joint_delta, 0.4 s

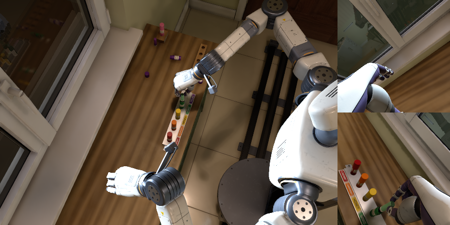R joints 84 55 -92 118 60 -55 42, 526 -150 901, 1 1 -100, 86 50 1, 1, tips 15 36 124, 16 60 125, 7 45 63, -10 42 56, -22 42 50. L joints 95 59 -56 104 76 -100 39, 539 307 1171, 0 0 -100, -100 0 0, 96, tips 15 12 123, 21 -106 124, 4 -106 125, -13 -107 122, -28 -104 102. Torso joints 643. Base. Camera 380 467 2144, 13 -38 -92, -94 -33 1

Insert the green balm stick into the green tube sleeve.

R455515494506432548525499t501513496i503487495m500500500r500499501l500500500 L500500500499500500500500 B500500500
